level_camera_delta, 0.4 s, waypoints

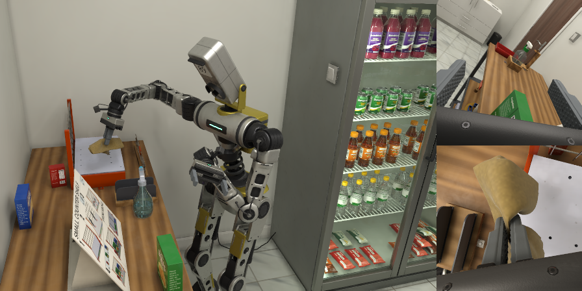R -468 778 1707, -28 92 -29, -71 0 71, 6. L 6 716 1235, 16 6 -99, -90 -40 -17, 104. Base. Camera 1849, 2 41 91, 100 -4 0

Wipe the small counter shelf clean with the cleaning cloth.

R532435439503486498499 L500500500 B500500500
